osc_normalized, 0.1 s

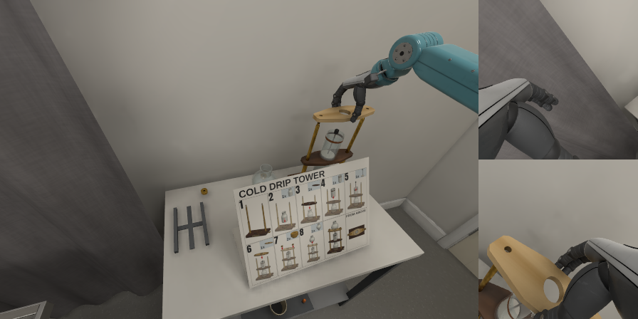R 610 -490 347, 0 0 -100, 100 0 0, 66, tips 14 6 124, 23 88 126, 6 88 125. L 448 310 684, 0 0 -100, -100 0 0, 96, tips 15 12 123, 21 -106 124, 4 -106 125. Base. Head -15 42. Camera 149 -22 652, 72 -19 -67, -26 -97 0

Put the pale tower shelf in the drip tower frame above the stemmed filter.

[0.000, -0.001, -0.016, 0.000, 0.000, 0.000, -0.07, 0.000, 0.000, 0.000, 0.000, 0.000, 0.000, 0.000, 0.000, 0.000, 0.000, 0.000, 0.000, 0.000, 0.000, 0.000, -1.00, 0.000, 0.000, 0.000, 0.000, 0.000, 0.000, 0.000, 0.000, 0.000, 0.000, 0.000, 0.000, 0.000, 0.000]
